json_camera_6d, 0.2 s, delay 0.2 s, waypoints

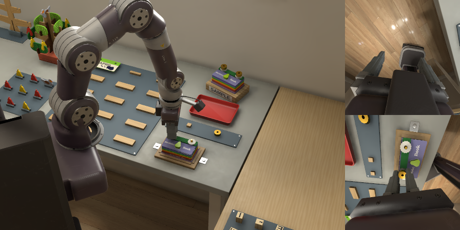R 0 53 1652, 3 72 69, -12 69 -72, 20. L -782 -2 1689, 3 73 68, 94 -26 24, 94. Base. Camera 1235, -3 -73 -69
{"right": {"position": [0.000, 0.053, 1.652], "rotation": [0.992, 0.060, -0.108, -0.120, 0.686, -0.717], "gripper": 0.020}, "left": {"position": [-0.782, -0.002, 1.689], "rotation": [-0.350, -0.634, 0.690, 0.936, -0.258, 0.238], "gripper": 0.094}, "base": [0.000, 0.000, 0.000]}

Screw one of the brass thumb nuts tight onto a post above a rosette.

{"right": {"position": [0.000, 0.053, 1.651], "rotation": [0.538, 0.567, -0.624, -0.842, 0.393, -0.368], "gripper": 0.014}, "left": {"position": [-0.782, -0.002, 1.688], "rotation": [-0.350, -0.635, 0.689, 0.936, -0.258, 0.238], "gripper": 0.094}, "base": [0.000, 0.000, 0.000]}
